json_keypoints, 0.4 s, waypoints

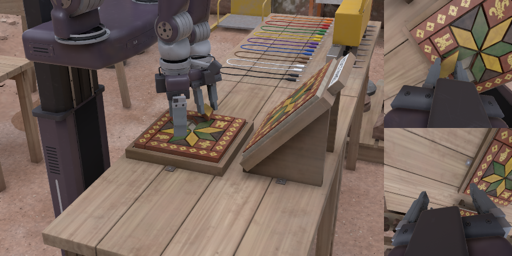R 314 -219 185, 0 0 -100, -50 86 0, 94. L 272 79 82, 17 -7 -98, -65 -76 -5, 33. Base. Camera 767 -1189 711, -35 82 -45, 92 38 -3
{"right": {"points": [314.4, -219.1, 304.6, 342.9, -268.5, 184.6, 285.7, -169.9, 184.6]}, "left": {"points": [251.7, 87.5, 199.7, 254.8, 58.8, 80.3, 288.8, 99.0, 83.1]}, "base": [0.0, 0.0, 0.000]}

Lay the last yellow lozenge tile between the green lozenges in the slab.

{"right": {"points": [322.0, -250.0, 305.9, 337.7, -305.3, 186.1, 307.0, -195.5, 185.7]}, "left": {"points": [221.7, 56.3, 199.0, 232.3, 34.3, 81.1, 246.3, 48.6, 81.4]}, "base": [-0.6, 0.0, 0.000]}
